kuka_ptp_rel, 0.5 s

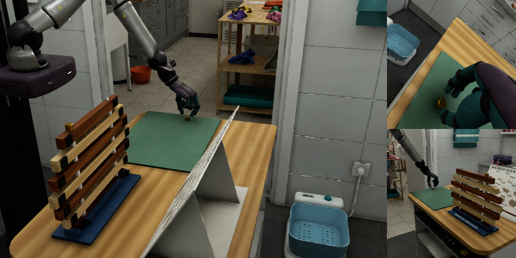R joints -50 60 -26 96 35 -3 7, 567 248 45, 0 0 -100, 100 0 0, 27, tips 15 26 124, 24 68 125, 6 68 125, -10 40 67, -21 39 59. Torso joints 753. Base. Camera 1011 -1160 689, -26 86 -44, 96 28 0

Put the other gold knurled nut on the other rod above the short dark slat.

PTP_REL {A1 1.08, A2 2.50, A3 1.48, A4 -1.25, A5 -0.09, A6 -1.72, A7 0.35}
GRIP(27.3)
